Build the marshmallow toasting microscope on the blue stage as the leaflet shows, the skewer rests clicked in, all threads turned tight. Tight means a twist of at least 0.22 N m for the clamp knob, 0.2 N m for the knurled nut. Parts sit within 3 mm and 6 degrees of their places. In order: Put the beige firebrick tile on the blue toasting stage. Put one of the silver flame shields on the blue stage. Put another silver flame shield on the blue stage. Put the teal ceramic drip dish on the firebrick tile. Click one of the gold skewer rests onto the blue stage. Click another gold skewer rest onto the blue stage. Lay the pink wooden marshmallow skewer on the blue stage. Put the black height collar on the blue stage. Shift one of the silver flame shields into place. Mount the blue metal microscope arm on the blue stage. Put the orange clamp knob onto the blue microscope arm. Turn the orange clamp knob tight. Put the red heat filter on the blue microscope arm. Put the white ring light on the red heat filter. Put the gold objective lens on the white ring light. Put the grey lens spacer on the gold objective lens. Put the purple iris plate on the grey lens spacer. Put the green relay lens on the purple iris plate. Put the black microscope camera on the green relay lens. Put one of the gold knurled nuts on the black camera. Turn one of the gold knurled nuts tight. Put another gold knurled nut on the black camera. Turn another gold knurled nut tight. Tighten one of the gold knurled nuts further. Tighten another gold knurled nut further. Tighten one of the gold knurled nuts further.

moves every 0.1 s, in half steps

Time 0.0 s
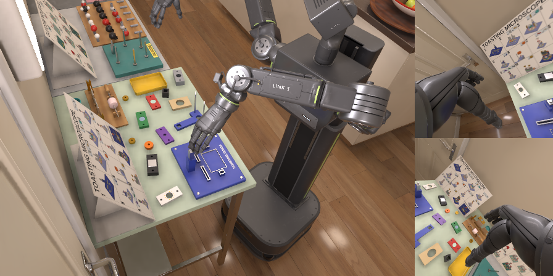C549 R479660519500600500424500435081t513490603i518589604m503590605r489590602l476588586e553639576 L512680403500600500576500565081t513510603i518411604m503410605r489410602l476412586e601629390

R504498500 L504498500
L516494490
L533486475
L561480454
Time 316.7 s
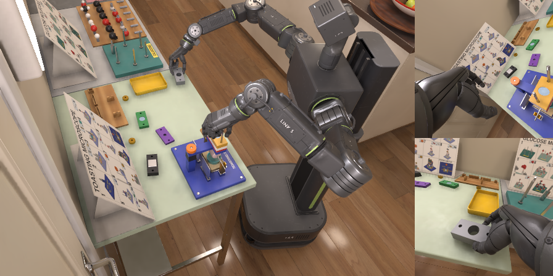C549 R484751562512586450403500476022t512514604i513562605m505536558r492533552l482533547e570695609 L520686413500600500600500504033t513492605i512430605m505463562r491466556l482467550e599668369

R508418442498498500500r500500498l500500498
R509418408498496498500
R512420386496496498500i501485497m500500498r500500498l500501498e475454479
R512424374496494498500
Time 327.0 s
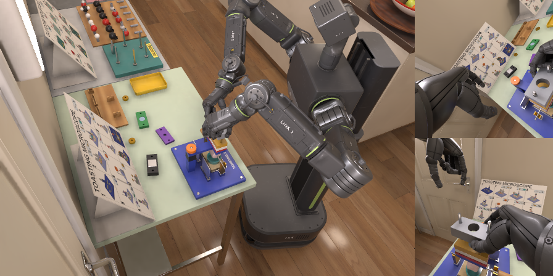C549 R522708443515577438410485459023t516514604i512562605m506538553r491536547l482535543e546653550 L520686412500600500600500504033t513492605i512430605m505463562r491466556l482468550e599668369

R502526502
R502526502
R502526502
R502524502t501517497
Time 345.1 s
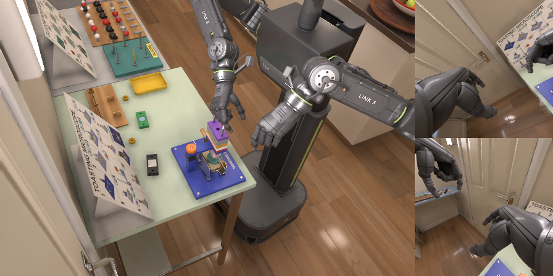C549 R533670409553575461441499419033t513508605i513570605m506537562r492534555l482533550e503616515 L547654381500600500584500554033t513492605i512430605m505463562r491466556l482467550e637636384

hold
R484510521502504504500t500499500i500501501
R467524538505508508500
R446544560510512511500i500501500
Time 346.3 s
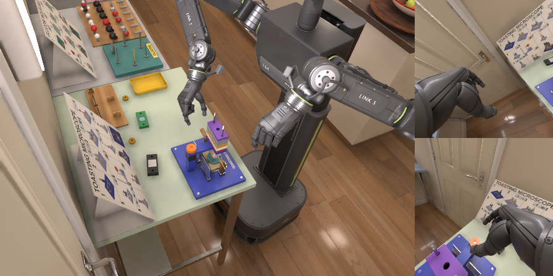C549 R504696438529589465424499435035t513507605i513572605m506537562r492534555l482533550e493624535 L547654381500600500584500554033t513492605i512430605m505463562r491466556l482467550e637636384

R415580586519520514500e455586564
R417580587519518514500e464586565
R418580585520518513500e470584566
R418578585519518512500e478580564
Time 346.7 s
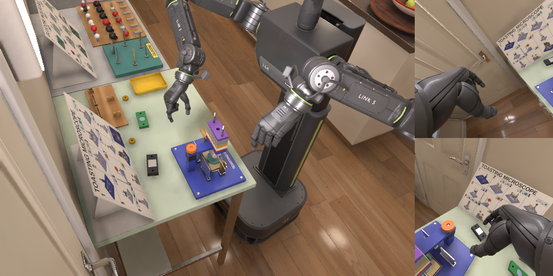C549 R490708452520594472418500442035t513507605i513572605m506537562r492534555l482533550e486638546 L547654382500600500584500554033t513492605i512430605m505463562r491466556l482467550e637636384

R418578585519520512500e485576557
R418578585519520512500e491570556
R418580585519520512500e495568549
R416580584520520513500e498564548
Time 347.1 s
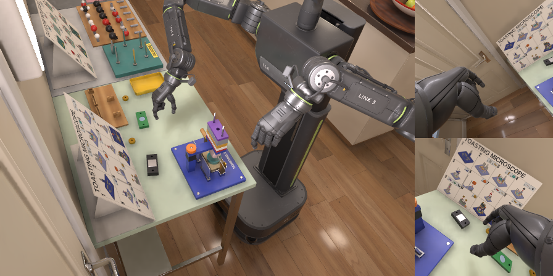C549 R476721465511597480413500451035t513507605i513572605m506537562r492534555l482533550e484650555 L547654382500600500584500554033t513492605i512430605m505463562r491466556l482467550e637636384

R416580584521520511500e501554540
R416578584521520511500e503552537
R418578585520520510500e504552531
R418578585520520510500e503544521
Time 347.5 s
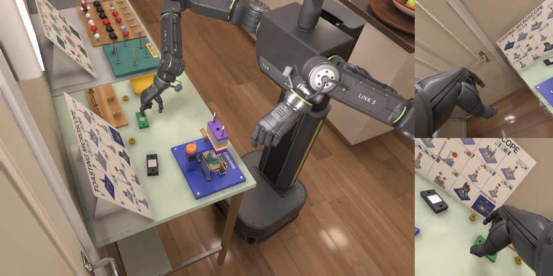C549 R463734478504599490408500461035t513507605i513572605m506537562r492534555l482533550e485659561 L547654382500600500584500554033t513492605i512430605m505463562r491466556l482467550e637636384

R420578582521518508500
R433574569517516506500
R449566551513512506500e502538501
R471544531e500532500
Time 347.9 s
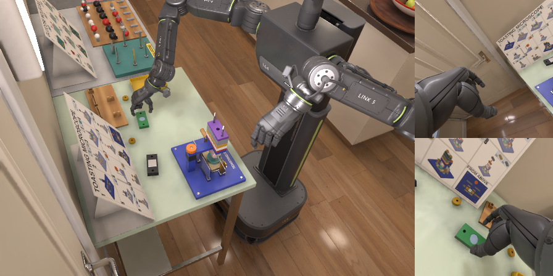C549 R452746489501600499405501469035t513507605i513572605m506537562r492534555l482533550e485664563 L547654382500600500584500554033t513492605i512430605m505463562r491466556l482467550e637636384

R485524516e500520500
Re500510500 Le498502499
hold
hold
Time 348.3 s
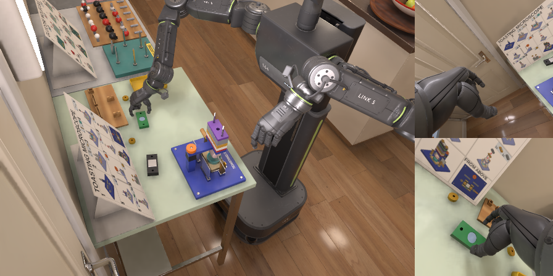C549 R450748491500600500405500470035t513507605i513572605m506537562r492534555l482533550e485667564 L547654382500600500584500554033t513492605i512430605m505463562r491466556l482467550e637636384

hold
R506516499
R508534498500502500500
R508548498
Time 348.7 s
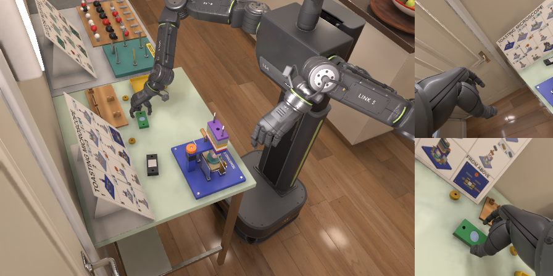C549 R451751490500600500405500470035t513507605i513572605m506537562r492534555l482533550e485668563 L547654382500600500584500554033t513492605i512430605m505463562r491466556l482467550e637636384

R507550500
R504536500
hold
R502506501500500500500
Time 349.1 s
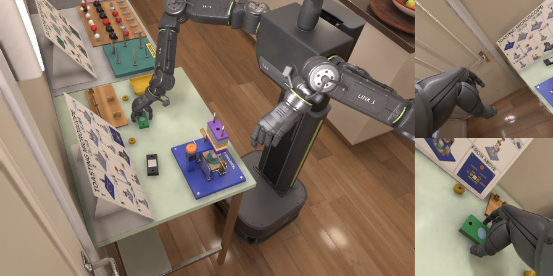C549 R451756490500600500404500471035t513507605i513572605m506537562r492534555l482533550e485671561 L547654382500600500584500554033t513492605i512430605m505463562r491466556l482467550e637636384

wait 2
R502502501
Rt500502500i500497500
Rt500504500i500495500
hold
Ri500495500
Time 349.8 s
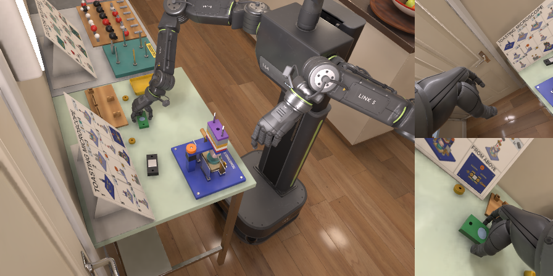C549 R451756490500600500404500470032t512508605i512569605m506537562r492534555l482533550e484672561 L547654382500600500584500554033t513492605i512430605m505463562r491466556l482467550e637636384

Rt500504500i500495500
Rt500504500i500495500
Rt500504500i500495500
Rt500504500i500495500
Rt500504500i500495500
Rt500504500i501495500
Rt500505500i501495500
Ri501494500
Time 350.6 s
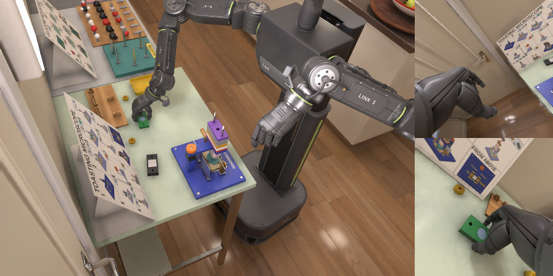C549 R451756490500600500404500471024t513513605i512563606m506537562r492534555l482533550e484672561 L547654382500600500584500554033t513492605i512430605m505463562r491466556l482467550e637636384

Rt500502500i501497500
Rt500506499i501493499m500500499r500500499l500500499
Rt501511498i502488498m500500497r500500497l500500498
Rt501512498i502487498
R503498502t501513498i502486497m500500497l501500498
R507476500m500500497r500500498l501500498
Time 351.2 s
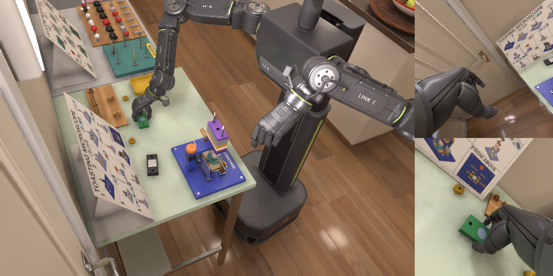C549 R451756490500600500404500471022t513515605i513562605m506537558r492534553l483533548e485672561 L547654382500600500584500554033t513492605i512430605m505463562r491466556l482467550e637636384

R512446496i501486497r500500498
R523414486m500500497r500500498l500500498e501460510
R539394475500498500500e498452506
R557390462m500500498r500500498l500500498e499450494 Le500498500
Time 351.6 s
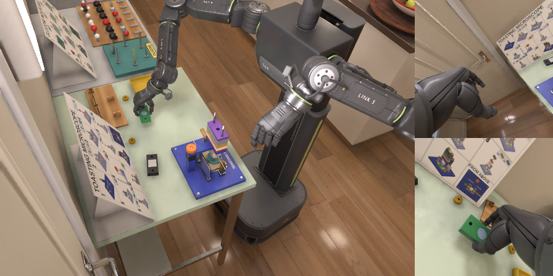C549 R455743487500600500405500470022t513514605i512562605m506537555r492534550l482533546e485667563 L547654382500600500584500554033t513492605i512430605m505463562r491466556l482468550e637636384

R570392452501496498500m500500498r500500498
R581398442501494498500
R590404436
R596408433500494500500m500501499r500501499l500501499e490446437
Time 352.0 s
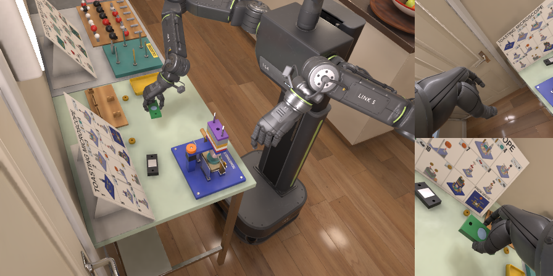C549 R468728478500600500405500468022t513514605i512562605m506537553r492534549l482533544e484660559 L547654382500600500584500554033t513492605i512430605m505463562r491466556l482467550e637636384

R599410432e495420419
R602410432500494500500e505390406
R601412434e518374396
R601412434503496499500r499501499l500501499e535366392
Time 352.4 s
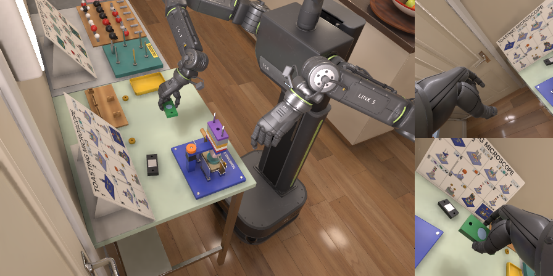C549 R483714467500600499406500465023t513514605i512562605m506538553r492535548l482534543e484646546 L547654382500600500584500554033t513492605i512430605m505463562r491466556l482467550e637636384

R598412434503496499500e555360393
R598410434e567368401
R598410434501496498500e581376409
R600410435500496500500e582394419
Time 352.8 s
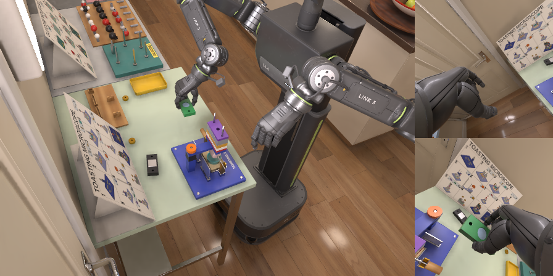C549 R498700456500600500407500464023t513514605i512562605m506538553r491535547l482535543e493625530 L547654381500600500584500554033t513492605i512430605m505463562r491466556l482468550e637636384

R600412435500494500500e591404427
R600412435e595414435
R598418434501494498500e590432439
R594446436
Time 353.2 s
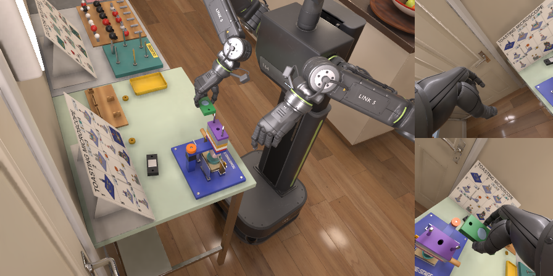C549 R514686445500600501408500461023t513514605i512562605m506538553r491535547l482535543e508610519 L547654381500600500584500554033t513492605i512430605m505463562r491466556l482468550e637636384

R585484444
R562526461498496499500
R537552478
R516548493
